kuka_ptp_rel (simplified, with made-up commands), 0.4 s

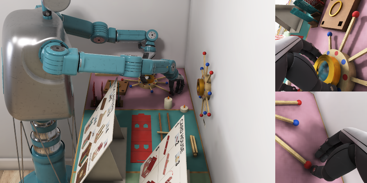R joints 87 6 -111 43 89 -31 15, 670 -44 18, -1 0 -100, 87 49 0, 20, tips 15 30 124, 21 64 125, 4 64 125. L joints 70 6 -38 32 75 -97 -126, 568 102 38, 17 -20 -97, 72 69 -1, 62, tips 14 -8 124, 20 -85 125, 4 -84 125. Torso joints 286. Base. Camera -51 -1600 1067, 27 81 -52, 95 -31 1

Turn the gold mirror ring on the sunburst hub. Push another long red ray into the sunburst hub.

R: PTP_REL {A1 0.75, A2 -0.39, A3 -1.43, A4 2.80, A5 -3.22, A6 0.77, A7 5.20}
R: GRIP(20.1)
L: PTP_REL {A1 -0.12, A2 0.12, A3 0.03, A4 0.31, A5 0.03, A6 -0.05, A7 0.12}
L: GRIP(47.9)
